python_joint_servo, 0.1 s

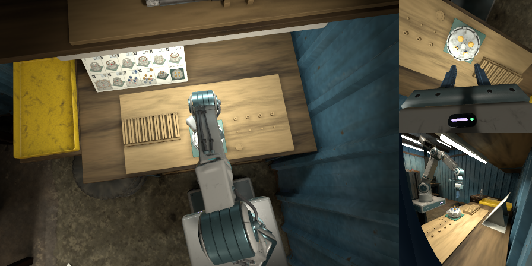R joints -46 19 -45 113 16 55 148, 483 59 226, -2 -1 -100, -43 90 0, 40. Torso joints 565. Base. Camera 284 122 1128, 18 -5 -98, -23 -97 0
arm.servo_j([-0.809, 0.338, -0.792, 1.974, 0.276, 0.967, 2.576])
arm.gripper.move(0.040)
torso.move(0.565)
base.move(0.000, 0.000, 0.000)

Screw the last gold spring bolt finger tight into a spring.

finish()
